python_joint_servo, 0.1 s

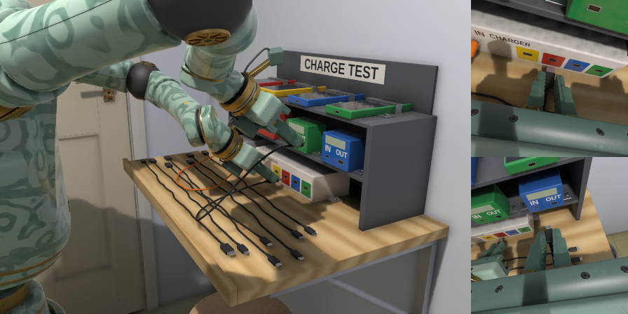R joints 132 57 -129 136 -161 77 73, 523 -245 170, 76 -1 -65, -1 -100 1, 11. L joints 86 -1 -100 84 55 -97 -53, 581 -77 35, 77 -1 -64, 0 -100 1, 15. Torso joints 275. Base. Camera 101 -855 372, 43 85 -30, 89 -45 -1
right.servo_j([2.307, 0.996, -2.248, 2.368, -2.812, 1.336, 1.272])
right.gripper.move(0.011)
left.servo_j([1.493, -0.024, -1.749, 1.467, 0.959, -1.695, -0.923])
left.gripper.move(0.015)
torso.move(0.275)
base.move(0.000, 0.000, 0.000)

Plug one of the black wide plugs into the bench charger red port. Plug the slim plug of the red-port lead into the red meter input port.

right.servo_j([2.308, 0.996, -2.248, 2.368, -2.812, 1.337, 1.272])
right.gripper.move(0.000)
left.servo_j([1.503, -0.028, -1.747, 1.433, 0.952, -1.655, -0.966])
left.gripper.move(0.000)
